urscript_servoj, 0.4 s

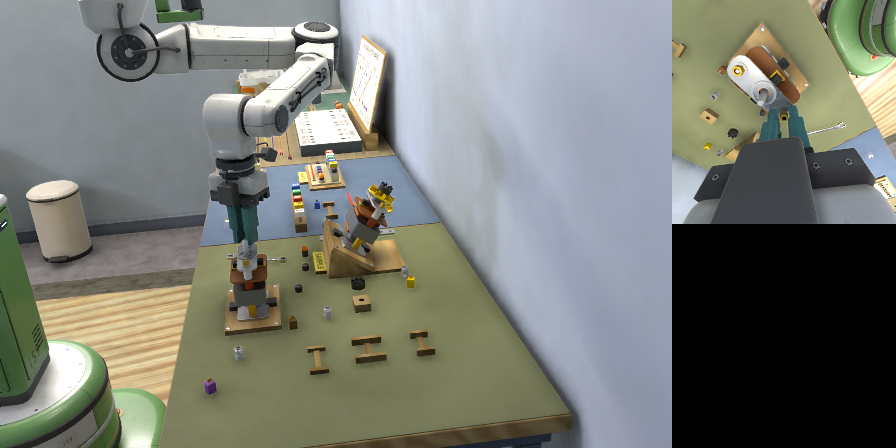R joints -13 86 105 129 -77 -81 3, 526 -224 138, 0 0 -100, -86 50 0, 16. Torso joints 438. Base. Camera 606 -1280 608, 8 91 -40, 99 -11 -6
servoj([-0.2340, 1.5032, 1.8413, 2.2513, -1.3453, -1.4066, 0.0532])
rq_move(212)
set_torso([0.438])
set_base([0.000, 0.000, 0.0000])

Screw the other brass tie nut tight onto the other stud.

servoj([-0.2603, 1.4062, 1.7851, 2.2534, -1.3041, -1.5184, -0.7934])
